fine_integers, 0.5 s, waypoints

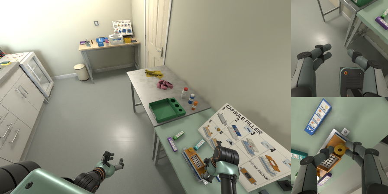R 415 -238 78, 0 0 -100, -98 19 0, 26, tips 0 -22 145, 12 22 147, -12 21 147. L 294 250 161, 68 0 -73, 0 -100 0, 38, tips 0 28 145, 12 -28 147, -12 -27 146. Base. Camera 130 27 823, 70 24 -67, 32 -95 0
41514,-23761,7837,-20040,24187,47,2641,0,-2211,14539,1151,2160,14651,-1151,2120,14680,29443,25024,16084,29217,8,11531,3835,0,2802,14507,1152,-2751,14698,-1151,-2734,14649,0,0,0

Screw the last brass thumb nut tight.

41585,-23888,7907,-18261,25564,57,465,0,-1508,14477,1151,1524,14569,-1151,1469,14613,29422,25031,16087,29220,5,11536,3847,0,2813,14504,1151,-2809,14628,-1151,-2724,14656,9,2,0
